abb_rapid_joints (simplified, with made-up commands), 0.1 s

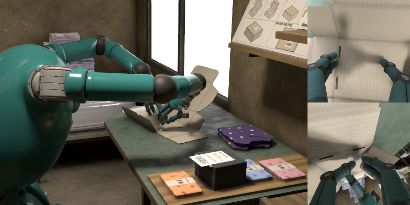R joints 105 43 -78 66 -52 75 34, 545 0 43, -33 53 -78, -95 -16 28, 15, tips 0 -16 145, 12 15 146, -12 18 148. L joints 112 57 -89 107 -112 76 0, 566 136 21, 37 10 -92, 18 -98 -4, 104, tips 0 61 146, 12 -59 147, -12 -60 147. Torso joints 389. Base. Camera -74 -1456 571, 35 90 -27, 93 -36 0
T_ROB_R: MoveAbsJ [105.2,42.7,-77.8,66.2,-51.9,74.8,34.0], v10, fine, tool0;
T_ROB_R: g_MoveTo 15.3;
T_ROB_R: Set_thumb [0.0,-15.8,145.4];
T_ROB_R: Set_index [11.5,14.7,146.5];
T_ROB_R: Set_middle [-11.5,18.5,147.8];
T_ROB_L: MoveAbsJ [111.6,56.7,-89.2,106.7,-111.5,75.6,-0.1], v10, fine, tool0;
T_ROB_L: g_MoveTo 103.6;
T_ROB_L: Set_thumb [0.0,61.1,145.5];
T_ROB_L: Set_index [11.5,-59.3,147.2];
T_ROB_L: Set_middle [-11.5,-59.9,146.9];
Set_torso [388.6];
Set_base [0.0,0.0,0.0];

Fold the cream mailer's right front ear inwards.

T_ROB_R: MoveAbsJ [103.9,51.3,-77.2,74.7,-55.6,68.4,29.8], v400, fine, tool0;
T_ROB_R: g_MoveTo 25.7;
T_ROB_R: Set_thumb [0.0,-23.2,145.7];
T_ROB_R: Set_index [11.5,22.0,146.7];
T_ROB_R: Set_middle [-11.5,24.9,147.2];
T_ROB_L: MoveAbsJ [111.0,56.1,-90.1,106.2,-111.7,75.7,-0.8], v150, fine, tool0;
T_ROB_L: g_MoveTo 88.3;
T_ROB_L: Set_thumb [0.0,56.2,146.6];
T_ROB_L: Set_index [11.5,-58.9,147.1];
T_ROB_L: Set_middle [-11.5,-59.8,147.2];
